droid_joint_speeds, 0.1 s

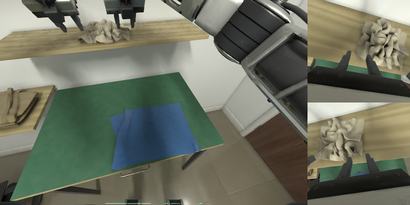R joints 96 -8 -67 54 57 -82 41, 606 105 1216, 59 21 -78, 31 -95 -2, 40. L joints 110 50 -91 92 72 -82 56, 583 292 1212, 59 15 -79, 25 -97 0, 45. Torso joints 481. Base. Head 0 50. Camera 117 0 1350, 64 0 -77, 0 -100 0

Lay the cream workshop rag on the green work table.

[-0.11, -0.04, 0.02, -0.19, -0.10, 0.24, 0.14, 0.66, -0.13, 0.07, 0.02, -0.02, 0.01, 0.19, -0.09, 0.61, 0.000, 0.000, 0.000, 0.00, 0.00, 0.00]
